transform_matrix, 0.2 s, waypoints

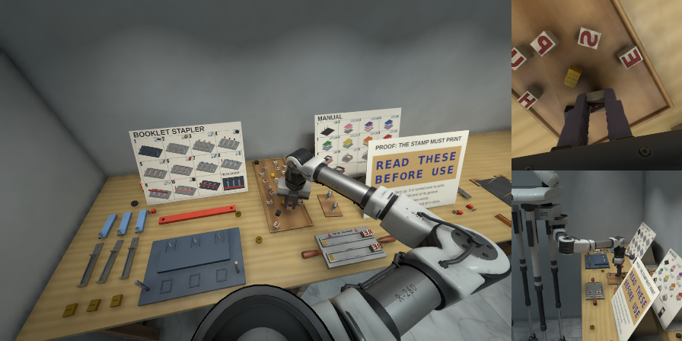R 676 -91 843, 0 0 -100, -10 -99 0, 19. Base. Camera 252 7 1419, 72 6 -69, 8 -100 0
matrix: 0.995 -0.101 -0.001 0.676 -0.101 -0.995 -0.003 -0.091 0.000 0.004 -1.000 0.843; gripper: 0.019
base: 0.000 0.000 0.000

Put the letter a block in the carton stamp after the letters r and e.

matrix: 1.000 -0.014 0.000 0.671 -0.014 -1.000 -0.004 -0.101 0.000 0.004 -1.000 0.859; gripper: 0.000
